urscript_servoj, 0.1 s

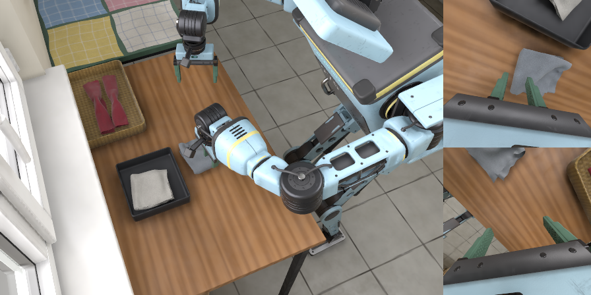R joints 114 61 -82 118 91 -91 -9, 453 -276 156, 1 7 -100, 91 -41 -2, 105. L joints 110 8 -93 83 83 -81 -96, 505 -32 60, 0 -6 -100, 16 -99 6, 37. Torso joints 380. Base. Camera 751 629 1148, -22 -52 -83, -92 39 0
servoj([1.9899, 1.0648, -1.4254, 2.0531, 1.5943, -1.5877, -0.1584]) # right
rq_move(12) # right
servoj([1.9281, 0.1429, -1.6227, 1.4474, 1.4492, -1.4186, -1.6732]) # left
rq_move(170) # left
set_torso([0.380])
set_base([0.000, 0.000, 0.0000])

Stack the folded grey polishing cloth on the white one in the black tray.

servoj([2.0259, 1.0648, -1.4593, 2.0765, 1.5937, -1.6123, 0.0288]) # right
rq_move(5) # right
servoj([1.9207, 0.1372, -1.6253, 1.4386, 1.4461, -1.4108, -1.7036]) # left
set_torso([0.379])
